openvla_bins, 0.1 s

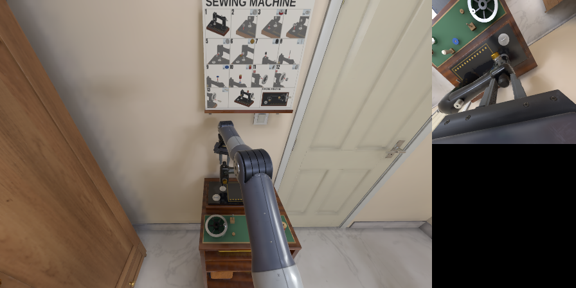R 49 109 838, 0 85 53, -96 -15 23, 31. Base. Head 0 32. Camera 810, 0 -85 -53

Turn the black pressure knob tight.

128 128 128 128 128 128 41 128 128 128 128 128
